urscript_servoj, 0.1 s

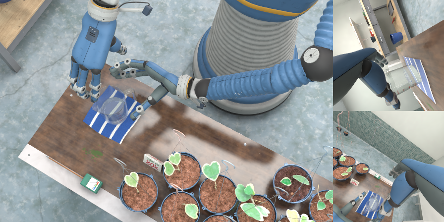R joints 145 -3 0 104 6 -4 -4, 757 -242 1104, 0 0 -100, 100 0 0, 154, tips 26 -17 196, 37 167 199, 7 168 200, -22 168 194. L joints 77 8 54 75 -100 28 -77, 712 -236 840, 77 -58 -25, 61 80 1, 154, tips 26 18 196, 37 -167 198, 7 -168 199, -22 -168 194. Torso joints 333. Camera 1151 285 2351, -28 -22 -93, -51 86 -5
servoj([2.5333, -0.0484, 0.0074, 1.8075, 0.1130, -0.0753, -0.0642]) # right
rq_move(0) # right
set_thumb([0.026, -0.017, 0.196]) # right
set_index([0.037, 0.167, 0.199]) # right
set_middle([0.007, 0.168, 0.200]) # right
set_ring([-0.022, 0.168, 0.194]) # right
servoj([1.3463, 0.1445, 0.9395, 1.3029, -1.7482, 0.4891, -1.3526]) # left
rq_move(0) # left
set_thumb([0.026, 0.018, 0.196]) # left
set_index([0.037, -0.167, 0.198]) # left
set_middle([0.007, -0.168, 0.199]) # left
set_ring([-0.022, -0.168, 0.194]) # left
set_torso([0.333])

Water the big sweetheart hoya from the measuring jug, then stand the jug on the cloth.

servoj([2.5326, -0.0494, 0.0066, 1.8086, 0.1133, -0.0723, -0.0639]) # right
servoj([1.4010, 0.2675, 0.9974, 1.5200, -1.6603, 0.4242, -1.4947]) # left
set_thumb([0.026, 0.017, 0.196]) # left
set_index([0.037, -0.167, 0.199]) # left
